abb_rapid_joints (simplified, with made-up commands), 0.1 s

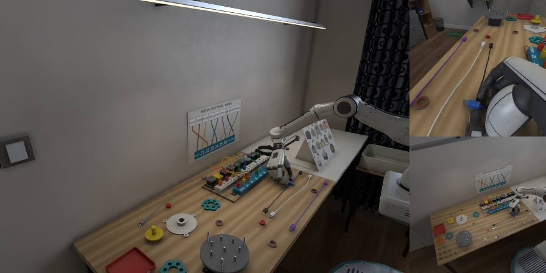R joints 9 66 64 -113 -104 116, 586 41 11, -54 5 -84, 9 100 0, 12, tips 24 43 155, 25 90 156, 9 62 105, -14 57 94, -30 56 85. Torso joints 536. Base. Camera 241 1260 717, 57 -75 -35, -80 -61 1
MoveAbsJ [9.0,65.8,64.3,-112.6,-104.0,115.7], v10, fine, tool0;
g_MoveTo 11.9;
Set_thumb [24.3,42.8,154.6];
Set_index [24.8,90.5,156.4];
Set_middle [9.1,61.6,105.0];
Set_ring [-14.3,56.9,93.7];
Set_little [-30.0,55.6,84.6];
Set_torso [535.7];
Set_base [0.0,0.0,0.0];

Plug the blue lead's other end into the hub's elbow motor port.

g_MoveTo 5.4;
Set_thumb [24.3,46.7,154.6];
Set_index [24.8,85.6,156.4];
Set_middle [9.1,61.7,105.2];
Set_ring [-14.3,56.8,93.7];
Set_little [-29.5,55.7,84.6];
Set_base [-0.2,0.0,0.0];
